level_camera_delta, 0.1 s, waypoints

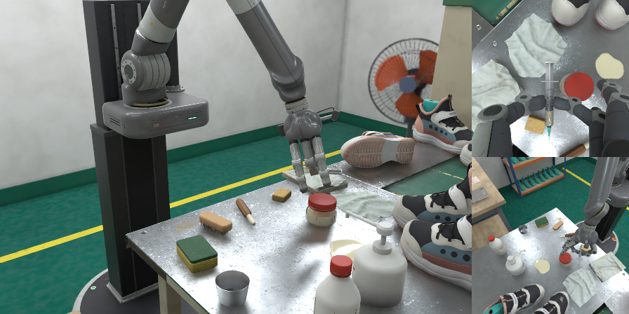R 223 463 1118, 32 94 -14, -23 -7 -97, 9, tips 0 -19 157, 30 95 176, 0 13 159, -30 95 176. Camera 1351, 0 35 94, 100 -1 0

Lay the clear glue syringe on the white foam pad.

R502500512500508500491t500505498i500500500m500493497r500500500
